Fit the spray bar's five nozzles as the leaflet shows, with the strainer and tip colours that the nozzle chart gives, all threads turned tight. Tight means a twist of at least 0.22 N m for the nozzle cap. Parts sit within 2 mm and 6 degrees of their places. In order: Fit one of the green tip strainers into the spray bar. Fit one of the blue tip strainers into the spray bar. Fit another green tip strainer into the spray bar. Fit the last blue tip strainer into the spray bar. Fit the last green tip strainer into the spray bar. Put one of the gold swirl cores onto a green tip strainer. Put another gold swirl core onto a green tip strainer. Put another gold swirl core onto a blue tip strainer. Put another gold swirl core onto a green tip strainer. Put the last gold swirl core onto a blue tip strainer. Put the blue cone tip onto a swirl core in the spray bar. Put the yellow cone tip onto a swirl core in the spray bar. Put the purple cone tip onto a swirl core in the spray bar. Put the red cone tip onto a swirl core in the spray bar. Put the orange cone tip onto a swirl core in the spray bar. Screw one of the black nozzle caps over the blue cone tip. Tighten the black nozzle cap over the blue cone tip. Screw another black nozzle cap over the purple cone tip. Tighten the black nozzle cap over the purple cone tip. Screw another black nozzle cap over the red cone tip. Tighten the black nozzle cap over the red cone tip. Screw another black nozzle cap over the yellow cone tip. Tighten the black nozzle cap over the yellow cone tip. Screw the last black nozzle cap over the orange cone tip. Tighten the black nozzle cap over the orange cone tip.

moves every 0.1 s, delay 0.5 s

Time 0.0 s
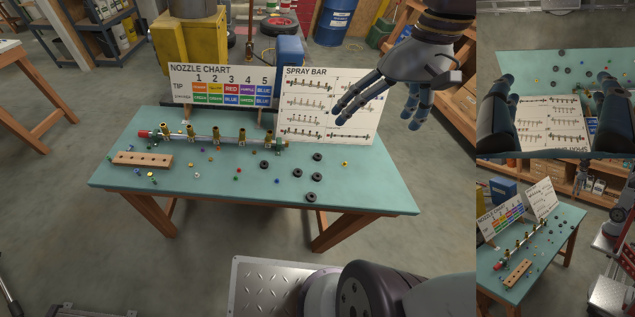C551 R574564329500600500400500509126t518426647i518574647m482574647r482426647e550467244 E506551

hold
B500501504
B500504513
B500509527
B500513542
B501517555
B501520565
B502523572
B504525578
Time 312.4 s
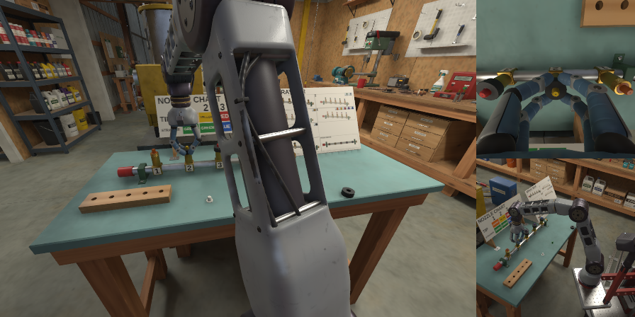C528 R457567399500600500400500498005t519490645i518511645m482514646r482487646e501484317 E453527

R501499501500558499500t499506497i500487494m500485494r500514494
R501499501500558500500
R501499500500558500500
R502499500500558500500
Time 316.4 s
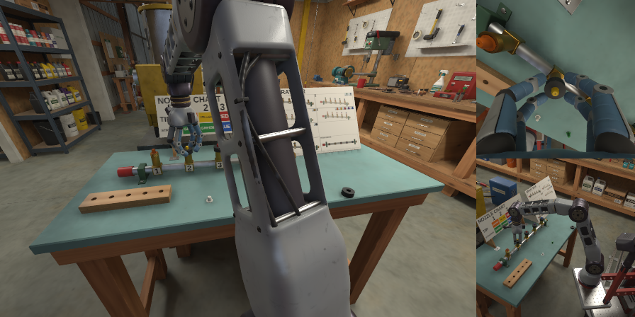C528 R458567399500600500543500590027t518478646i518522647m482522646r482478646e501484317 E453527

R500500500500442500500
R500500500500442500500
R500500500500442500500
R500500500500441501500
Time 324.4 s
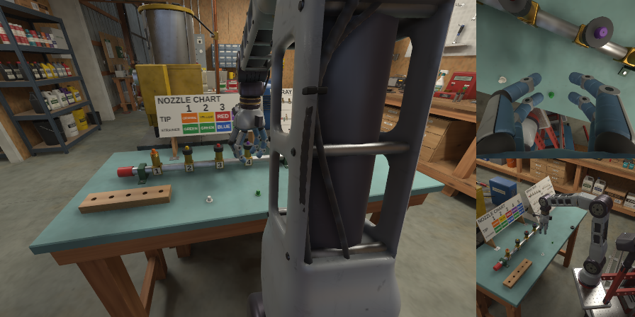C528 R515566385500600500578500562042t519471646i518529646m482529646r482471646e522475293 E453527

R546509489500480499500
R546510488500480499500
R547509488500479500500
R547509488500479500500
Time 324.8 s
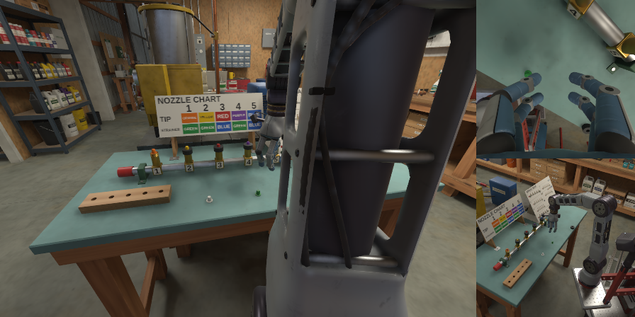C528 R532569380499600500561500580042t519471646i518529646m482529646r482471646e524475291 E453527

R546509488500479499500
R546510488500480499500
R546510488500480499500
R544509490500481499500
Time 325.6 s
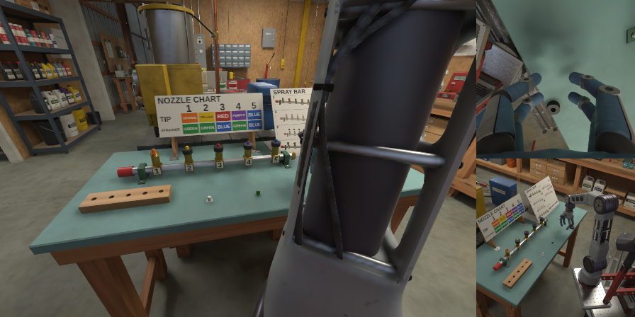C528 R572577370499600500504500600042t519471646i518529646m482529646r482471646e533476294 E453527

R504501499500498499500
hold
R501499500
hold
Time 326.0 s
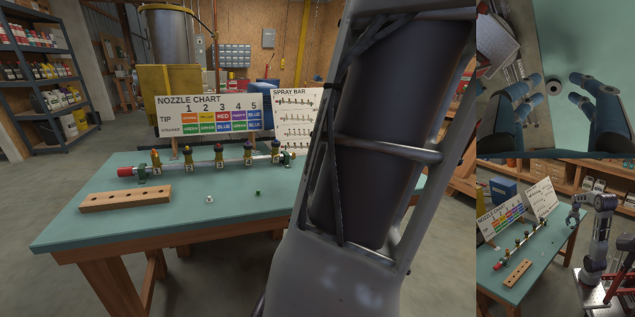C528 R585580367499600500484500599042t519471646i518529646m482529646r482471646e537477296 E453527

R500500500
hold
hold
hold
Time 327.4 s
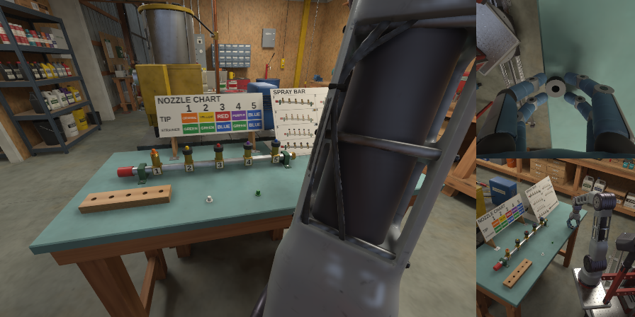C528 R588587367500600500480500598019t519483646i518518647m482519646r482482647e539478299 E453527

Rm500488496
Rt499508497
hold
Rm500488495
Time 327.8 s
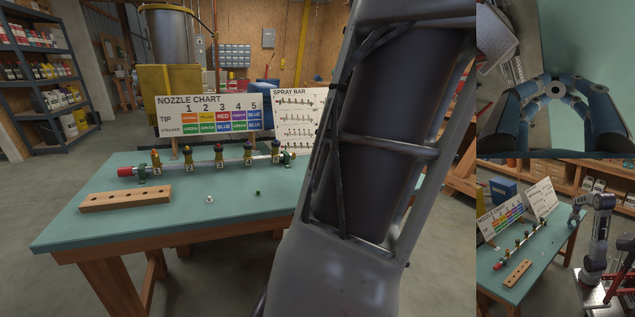C528 R588587367500600500480500598009t519488645i518513645m482513645r482487645e540478299 E453527

hold
R500497500
R500491500
R492484501500494500500
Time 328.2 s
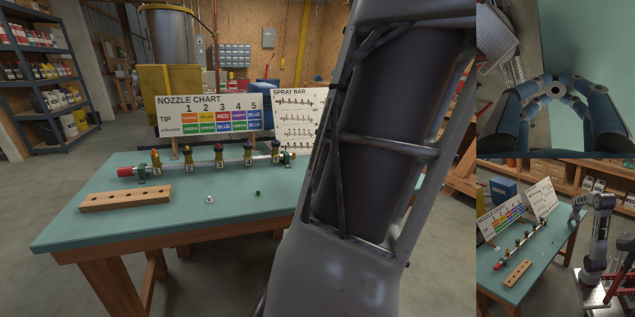C528 R588587367500600500480500598009t519488645i518512645m482513645r482487645e540478299 E453527

R477481503500485500500
R461481506500477500500
R451482507500471500500
R447483508500467500500
R445483507500466501500
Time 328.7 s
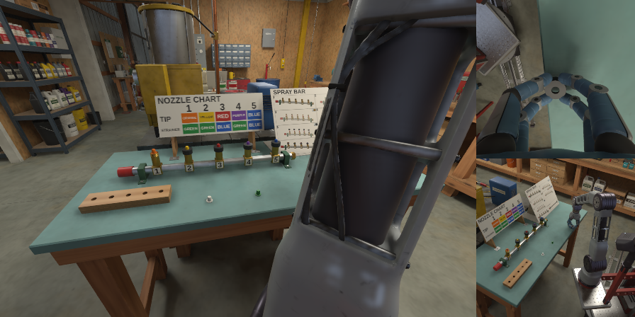C528 R588585367500600500480500598009t519488645i518512645m482513645r482487645e539478299 E453527

R445483508500466501500
R445483508500467501500
R445483508500467501500
R445483508500467501500
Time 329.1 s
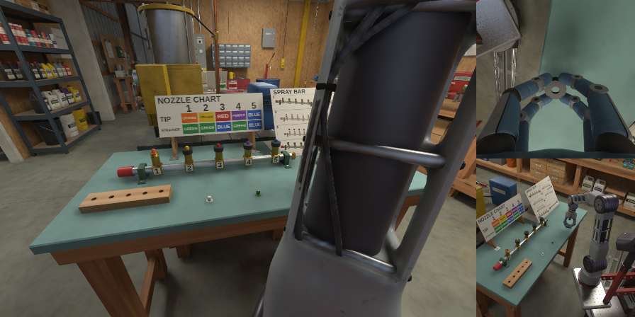C528 R569576370501600500443500582009t519488645i518512645m482513645r482487645e530475291 E453527

R445483508500466501500
R445484508500466501500
R445483508500466501500
R446483509500467501500
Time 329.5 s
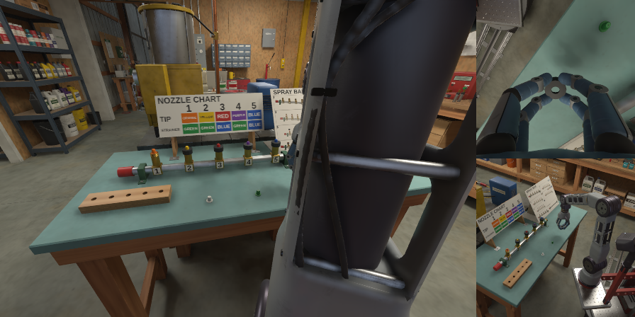C528 R549570372501600500415501553009t519488645i518512645m482513645r482487645e526474287 E453527

R446483509500467501500
R445484509500466501500
R445483508499466501500
R445483508500467501500
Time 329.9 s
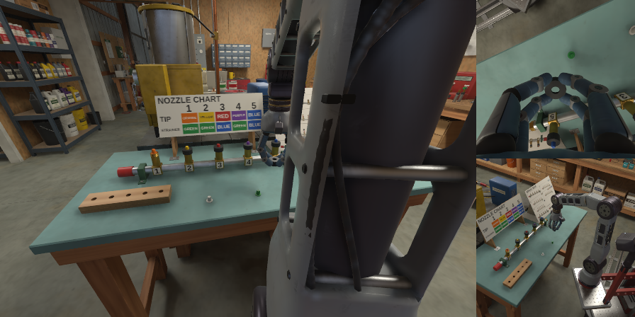C528 R524562376501600500400501502009t519488645i518512645m482513645r482487645e523474284 E453527

R445484508500467501500
R445484508500467501500
R445487509500467501500
R444491509500467501500
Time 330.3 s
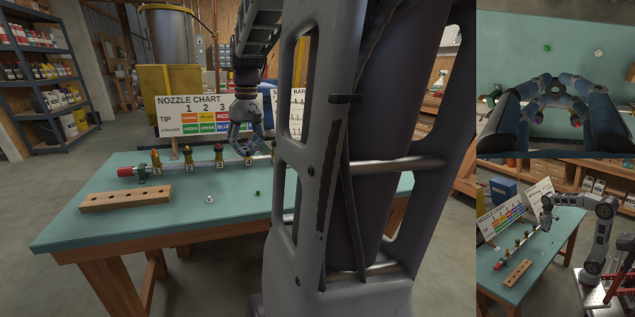C528 R502555379501600500410500457009t519488645i518512645m482513645r482487645e520474288 E453527

R443499509500468501500
R443506509500469501500
R445510509500470501500
R445512509500470500500
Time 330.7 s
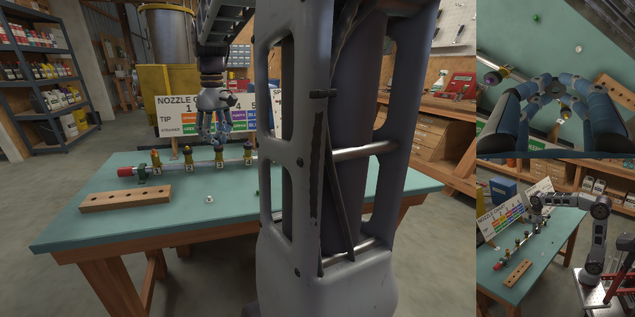C528 R482550382500600500434500425009t519488645i518512645m482513645r482487645e516475292 E453527

R445513509500471501500
R445514509500471501500
R450513509500474501500
R456511508500478501500
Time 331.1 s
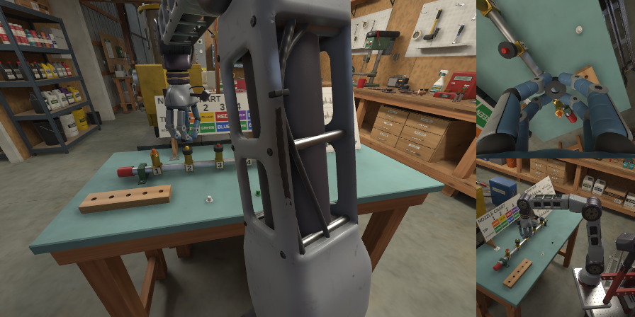C528 R457550386500600500479500402009t519488645i518512645m482513645r482487645e505479304 E453527

R468508506500483501500
R479505503501489501500
R489502502501494501500
R495501501
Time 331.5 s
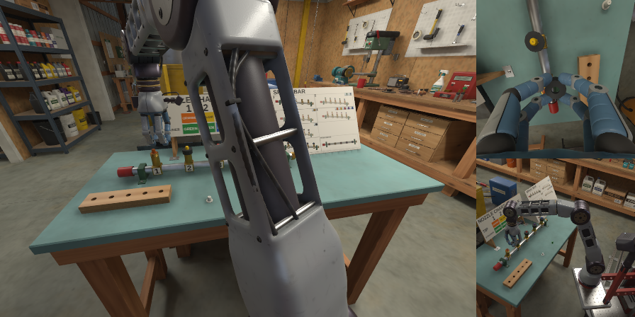C528 R435556389501600499518499402009t519488645i518512645m482513645r482487645e492486314 E453527

R499501501500499500500
hold
R500500500
hold
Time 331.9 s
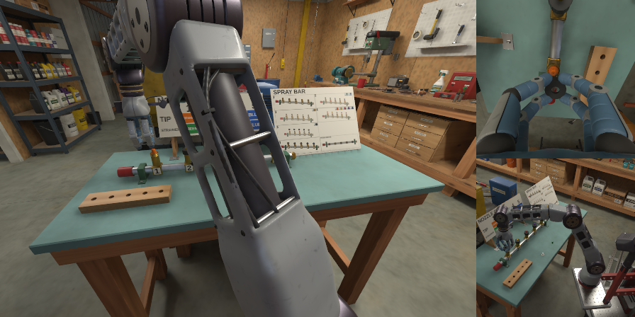C528 R425558390500600500535500406009t519488645i518512645m482513645r482487645e486489318 E453527

Rt499507497i500488495m500487494r500513495
hold
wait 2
R507501502501500500500
R513502504502500500500
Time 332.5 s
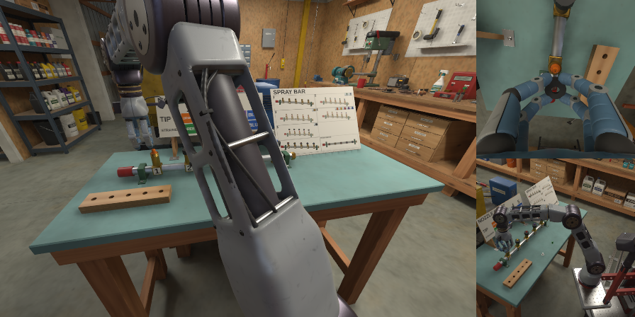C528 R425558391500600500536500407009t519488645i518512645m482513645r482487645e486490318 E453527

R515505505502500500500
R511509504502500499500
R507511503
R503510501
R501509501
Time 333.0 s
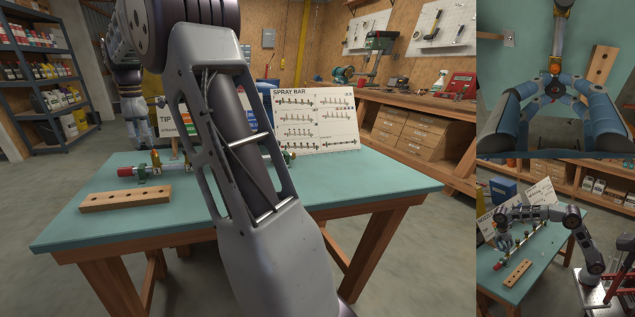C528 R426558391500600501536501407009t519487645i518512645m482512645r482487645e488489318 E453528

R500506500
R500504500
hold
R500501500
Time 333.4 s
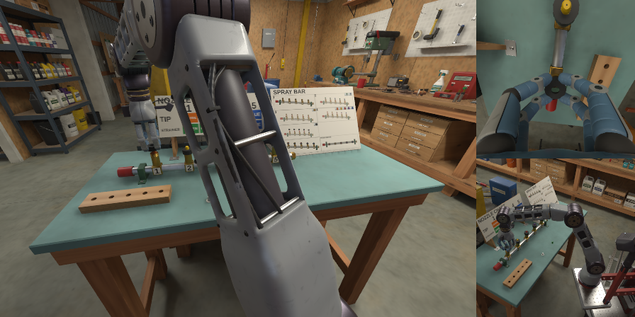C528 R430561393501600503536503407009t519487645i518512645m482512645r482487645e489488317 E453527

hold
hold
hold
R500501500t500509496i500486494m500485493r500516493
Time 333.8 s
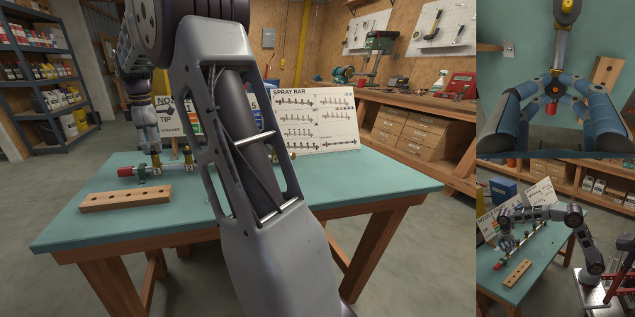C528 R430564393501600503536503407009t519487645i518512645m482512645r482487645e489488317 E453527

R500503500t500510496i500485494
R500504500r500517493
R500503500500501500500
R500501500500505500500
R500500500500511500500
R500500500500521500500
R500500500500530500500
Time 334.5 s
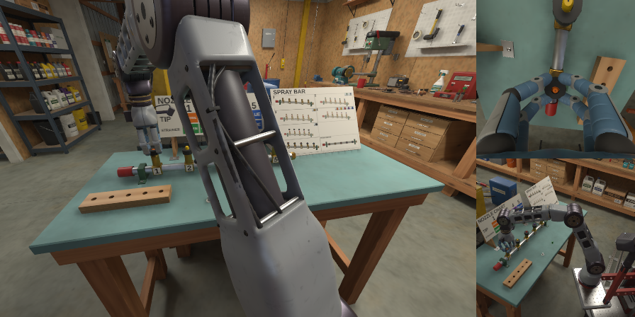C528 R430565393501600503536503407008t519488645i518512645m482512645r482487645e489488317 E453527

R499500500500542500500
R499500501499550500500
R500500501499555500500
R500500501500556500500
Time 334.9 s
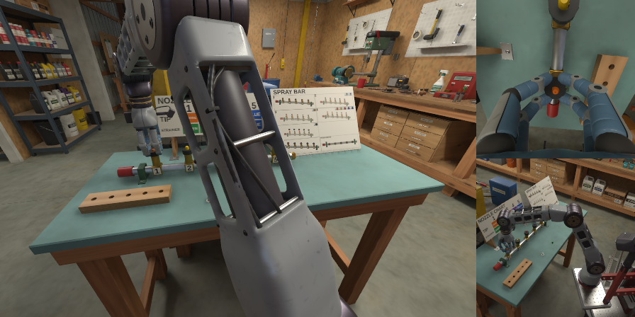C528 R430566393501600503526503404008t519488645i518512645m482512645r482487645e488489318 E453527

R500500501500556499500
R500500501500556499500
R500500501500556500500
R500500501500556500500
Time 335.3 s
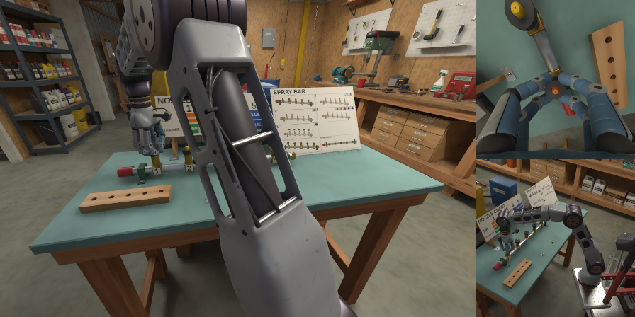C528 R430566393502600502468502405008t519488645i518512645m482512645r482487645e488489319 E453527

R501500501500556500500
R501500501500555500500
R501500501500555500500
R501500501500556500500
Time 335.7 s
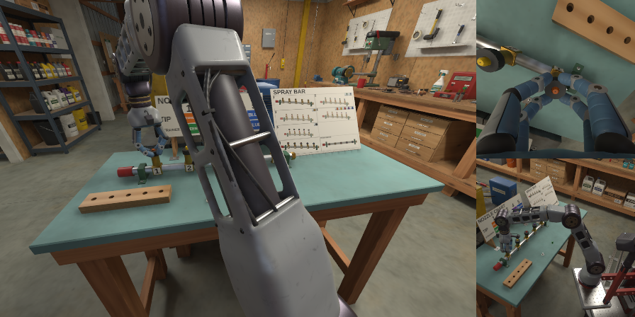C528 R430566393503600500415503447007t519488645i518512645m482513645r482487645e487490320 E453527

R501500501500556499500
R501500501500556499500
R501500501500556500500
R502500500500556500500
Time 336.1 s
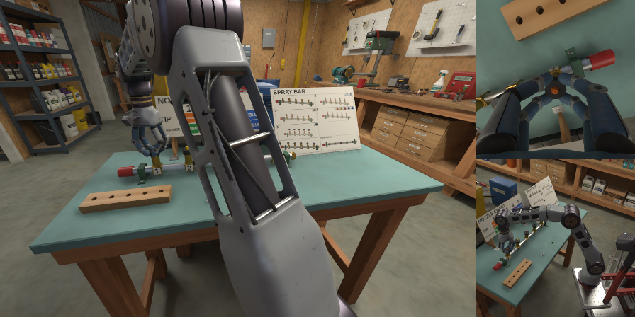C528 R430566393502600498405502530007t519488645i518512645m482513645r482487645e487490320 E453527

R502500500500556500500
R502500500500556500500
R502500500500556500500
R502500499500556499500
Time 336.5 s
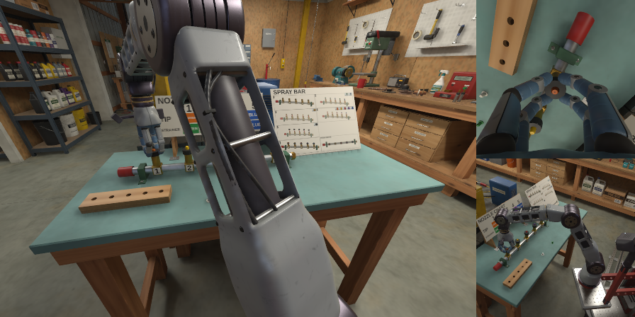C528 R430566393500600497453503588007t520488645i518512645m482512645r482487645e488490320 E453527

R501500499499556499500
R501500499500555499500
R501500499500555500500
R501500499500556500500
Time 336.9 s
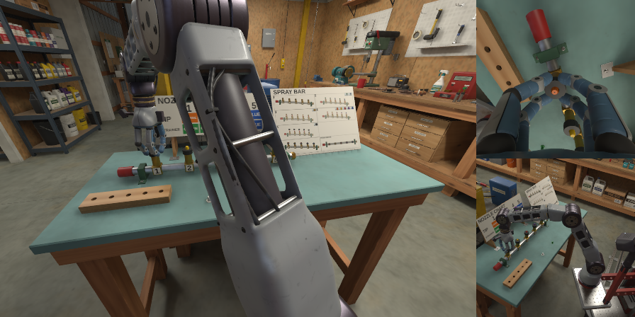C528 R430566393497600498528503596007t520488645i518512645m482512645r482487645e489489319 E453527

R501500499500556500500
R500500499500556499500
R500500499500556499500
R500500499500552499500
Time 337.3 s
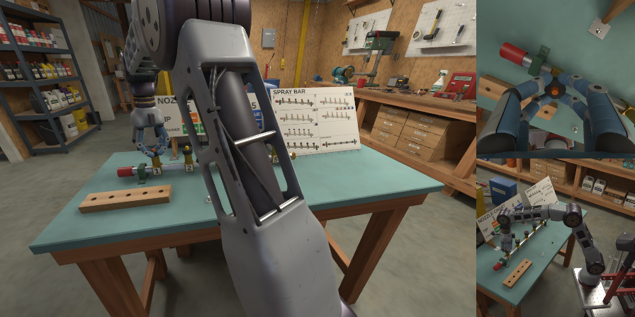C528 R430566393497600500587502549007t520488645i518511645m482512645r482487645e489488318 E453527

R500500499500534500500
hold
R500500500500503500500
hold
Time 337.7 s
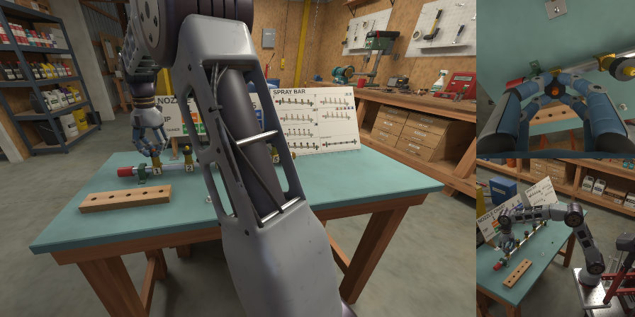C528 R431566393498600502597503474006t520489645i518511645m482512645r482487645e489488317 E453527

hold
hold
R500500500500499500500t499507497i500488495m500487495r500514494
R500500500500498500500t499500499i500497498m500496498r500505497
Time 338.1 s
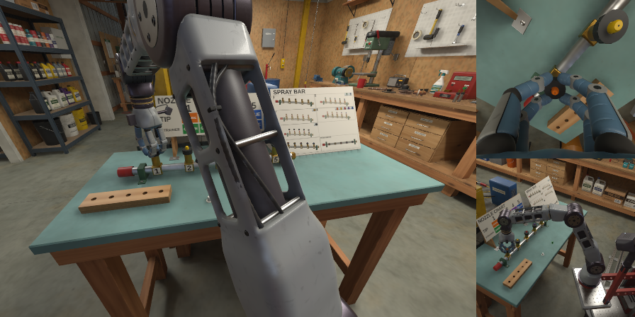C528 R430566393499600503579503439006t520489645i518511645m482512645r482487645e489488317 E453527

R500500500500497500500t499493501i500507501m500506501r500495500
R500500500500495500500t499490502i500510502m500509502r500492501
R500500500500490500500t499490502i500511502m500510502r500492502
R500500500500482500500r500492501
R500500500499466500500t500498500i500503500m500502500r500497500
